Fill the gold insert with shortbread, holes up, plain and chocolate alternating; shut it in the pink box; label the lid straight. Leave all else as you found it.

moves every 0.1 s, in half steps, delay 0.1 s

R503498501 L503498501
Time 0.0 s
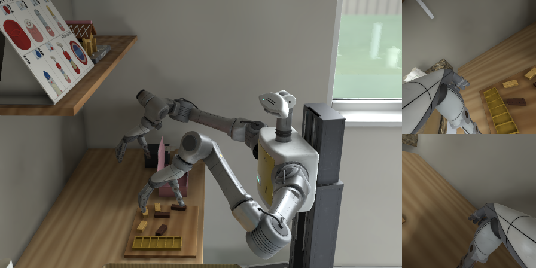C522 R431701685500600500401500483104t509490633i525612635m507613635r489613631e478677769 L471687569500600500599500517104t509510633i525388635m506387635r489387631e552690528

Li499500500m500502500
Li497500500m499521498r499511501
Li494500500m499547484r499545493
L502498504i493500500m500558458r500563468
Lm501540454r501552444
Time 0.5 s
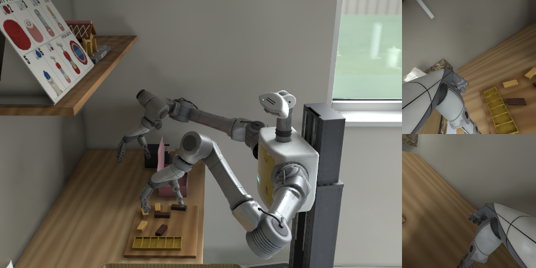C522 R431700685500600500401500483104t509490633i525612635m507613635r489613631e478677769 L471687569500600500599500517094t509510633i522388635m506413631r488405632e552690528

Lm501516468r502523451
Lm501504488
Lm500501493r500500492
hold
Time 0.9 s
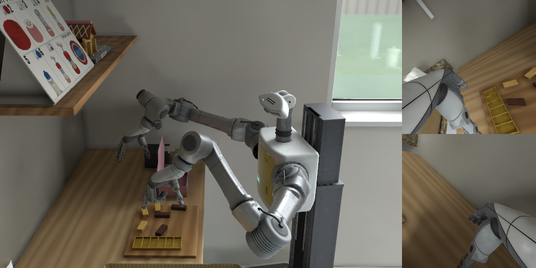C522 R431700685500600500401500483104t509490633i525612635m507613635r489613631e478677769 L471687569500600500599500517073t509510633i517389635m506453585r489457574e552690528

Ri499500500m500498500
Ri497500500m499479498r500489501
Ri494500500m498453484r499455493
Ri493500499m500442458r499437468
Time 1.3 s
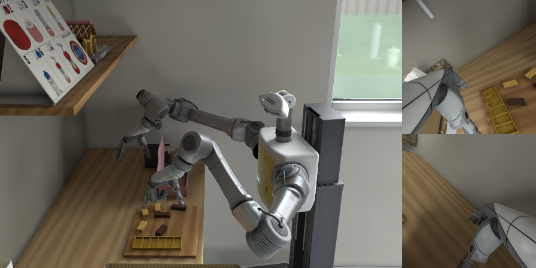C522 R431700685500600500401500483103t509490633i524612635m506606635r489610632e478677769 L471687569500600500599500517073t509510633i517389635m506453581r489457572e552690528

Rm501460454r500448443
Rm502484468r500477450
Rm501496488r501495478
Rm500499493r501500493
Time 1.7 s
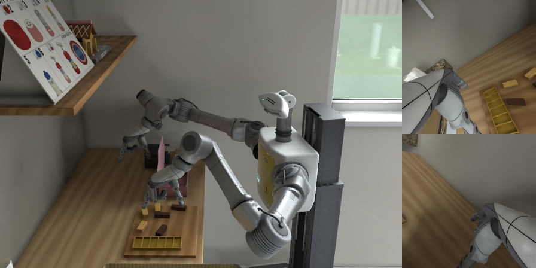C522 R431700685500600500401500483074t509490633i517612634m506548588r488543579e478677769 L471687569500600500599500517073t509510633i517389635m506453581r489457572e552690528

Rm500500495
Rr501501497
hold
hold
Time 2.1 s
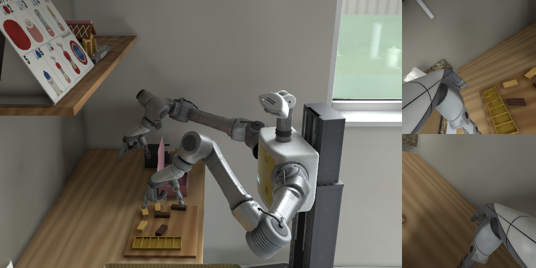C522 R431700685500600500401500483073t509490633i517612634m507547580r489543572e478677769 L471687569500600500599500517073t509510633i517389635m506453581r489457572e552690528

R520478476490488498500t501504501i500496502
R538454448481474496500
R548440431475466493500
R549436423471464493500
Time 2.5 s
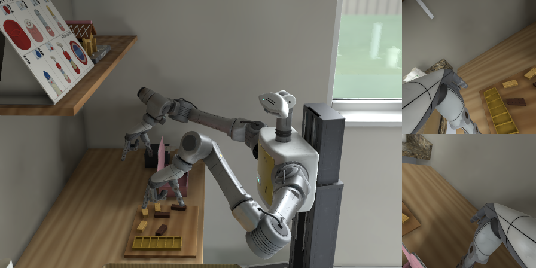C522 R437694677503600491404500471068t509494634i517609635m507547580r490544572e478677768 L471687569500600500599500517073t509510633i517389635m506453581r489457572e552690528

R552430424466464493500
R555422427464464494500
R560408428462464493500
R565396430457464493500
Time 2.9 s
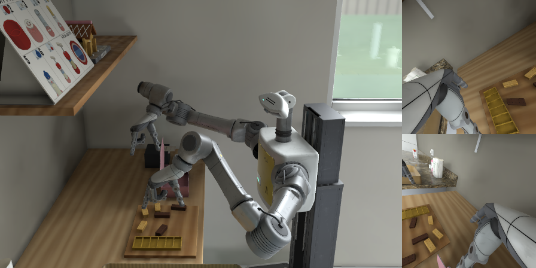C522 R448678659513595470416494447067t509494634i517608636m507547580r490544572e475678762 L471687569500600500599500517073t509510633i517389635m506453581r489457572e552690528

R561394440456468493500
R555398451457472493500
R549398463461476491500e489514457
R548394470461480491500e490510454
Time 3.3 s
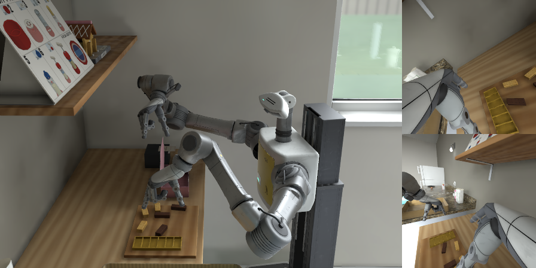C522 R461655645526581448429480432067t509494634i517608636m507547580r490544572e473679753 L471687569500600500599500517073t509510633i517389635m506453581r489457572e552690528

R549384478457482491500
R550372484453482488500
R543370494453484484500
R538372503454486481500
